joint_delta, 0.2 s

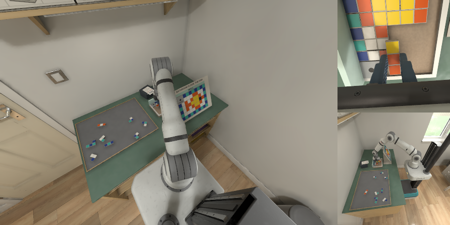R joints 23 58 84 0 38 65, 624 -243 62, -1 1 -100, -100 -3 1, 21. Torso joints 561. Base. Head -36 51. Camera -15 105 827, 51 -37 -78, -58 -81 0

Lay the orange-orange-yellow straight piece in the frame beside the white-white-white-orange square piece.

R517510492500497493497 B500500500
